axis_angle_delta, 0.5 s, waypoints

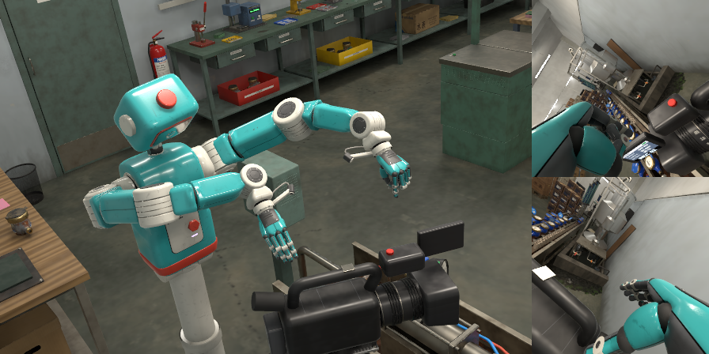R 392 87 1524, 30 15 -94, 88 -43 21, 63, tips 10 -8 81, 14 70 82, 2 70 82, -8 70 80, -18 67 69. L 459 332 1568, 20 -4 -98, -96 17 -21, 0, tips 14 -29 53, 11 -32 82, 4 -29 49, -7 -27 44, -15 -26 39. Camera 1201 -455 2224, -74 47 -48, 59 79 -14

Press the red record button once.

right position: 0.0 0.0 0.0; thumb: 0.0 0.0 0.0; index: 0.0 0.0 0.0; ring: -0.1 0.0 0.0; little: 0.0 0.2 -0.1
left position: -0.2 0.1 -0.1; rotation: 0.75 -0.58 0.32 0.2; thumb: 0.1 -0.1 0.0; index: 0.0 0.0 0.0; middle: 0.0 0.0 0.1; ring: 0.0 0.0 0.0; little: 0.0 0.0 0.0
